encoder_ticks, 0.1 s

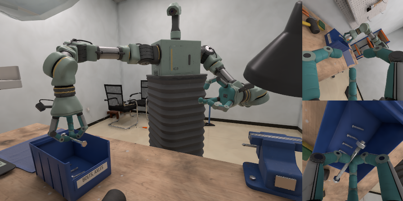R joints 108 82 -124 85 -112 87 29, 390 -596 131, 0 0 -100, -61 79 0, 2, tips 0 -14 131, 6 5 132, -5 4 132. L joints 42 14 -46 87 -78 59 -86, 483 -137 251, -9 -100 3, 0 3 100, 50, tips 0 33 134, 28 -16 134, -28 -16 134. Torso joints 494. Camera 933 -500 354, -92 33 -20, 34 94 -3
3273,2977,634,3019,778,3042,2381,2,0,-14,131,6,5,132,-5,4,132,2525,2205,1523,3034,1157,2721,1074,50,0,33,134,28,-16,134,-28,-16,134,494

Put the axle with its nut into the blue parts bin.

3165,2942,632,2987,844,2905,2429,4,0,1,122,-13,-8,113,13,-7,114,2525,2204,1522,3034,1157,2720,1074,50,0,33,134,28,-16,134,-29,-17,134,494
